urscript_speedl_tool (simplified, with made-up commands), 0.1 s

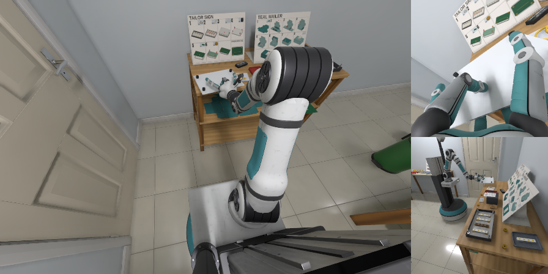R 93 489 744, -31 10 94, 3 99 -10, 33, tips 0 14 128, 86 -28 146, 14 26 156, -12 27 156, -85 -28 147. Base. Head -11 55. Camera 1364, 0 82 57, 100 0 0

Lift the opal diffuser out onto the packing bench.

speedl(in_tool([-0.059, 0.020, -0.003, 0.00, 0.00, 0.00]), a=5)
rq_move(226)
set_thumb([0.000, 0.000, 0.000])
set_index([0.000, 0.000, 0.000])
set_middle([0.000, 0.000, 0.000])
set_ring([0.000, 0.000, 0.000])
set_little([0.000, 0.000, 0.000])
set_base([0.000, 0.000, 0.00])
set_head([0.00, 0.00])
